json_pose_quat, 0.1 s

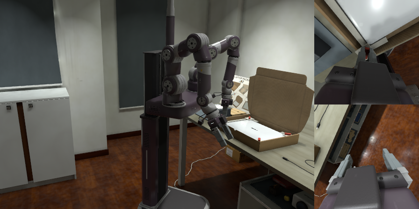R 369 -252 160, 56 -5 -83, -8 -100 1, 93. L 229 319 102, -1 0 -100, 10 -100 0, 12. Base. Camera 596 -1422 662, -44 85 -27, 89 46 1
{"right": {"position": [0.369, -0.252, 0.160], "rotation": [0.016, 0.955, -0.036, 0.295], "gripper": 0.093}, "left": {"position": [0.229, 0.319, 0.102], "rotation": [0.000, -0.999, -0.049, 0.005], "gripper": 0.012}, "base": [0.000, 0.000, 0.000]}

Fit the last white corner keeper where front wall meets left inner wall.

{"right": {"position": [0.369, -0.252, 0.159]}, "left": {"position": [0.235, 0.309, 0.085], "rotation": [0.000, -0.999, -0.049, 0.006], "gripper": 0.008}}
